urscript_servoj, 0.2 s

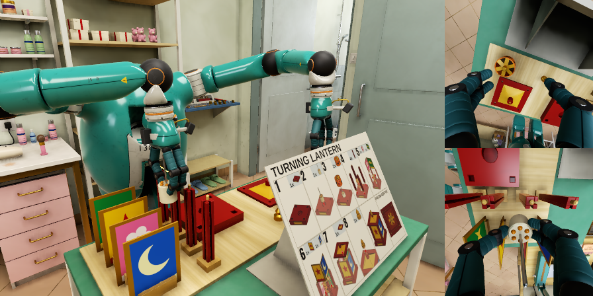R joints 94 57 -66 102 93 -93 61, 479 -146 193, 7 1 -100, 99 7 7, 31, tips 0 -24 145, 12 23 146, -12 26 147. L joints 106 64 -89 73 -77 85 -43, 582 303 213, 8 2 -100, 29 -96 0, 87, tips 0 52 146, 12 -52 147, -12 -52 147. Torso joints 471. Base. Camera 1000 -416 459, -74 61 -30, 64 77 -1
servoj([1.6439, 1.0007, -1.1468, 1.7828, 1.6228, -1.6238, 1.0725]) # right
rq_move(191) # right
set_thumb([0.000, -0.024, 0.145]) # right
set_index([0.012, 0.023, 0.146]) # right
set_middle([-0.012, 0.026, 0.147]) # right
servoj([1.8535, 1.1245, -1.5448, 1.2771, -1.3369, 1.4765, -0.7527]) # left
rq_move(79) # left
set_thumb([0.000, 0.052, 0.146]) # left
set_index([0.012, -0.052, 0.147]) # left
set_middle([-0.012, -0.052, 0.147]) # left
set_torso([0.471])
set_base([0.000, 0.000, 0.0000])

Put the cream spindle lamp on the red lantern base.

servoj([1.7111, 0.9852, -1.1129, 1.7589, 1.6811, -1.6929, 1.0901]) # right
rq_move(222) # right
set_thumb([0.000, -0.013, 0.141]) # right
set_index([0.012, 0.016, 0.144]) # right
set_middle([-0.012, 0.016, 0.144]) # right
servoj([1.7611, 1.1824, -1.5571, 1.3066, -1.3276, 1.4317, -0.7363]) # left
rq_move(78) # left
set_thumb([0.000, 0.053, 0.146]) # left
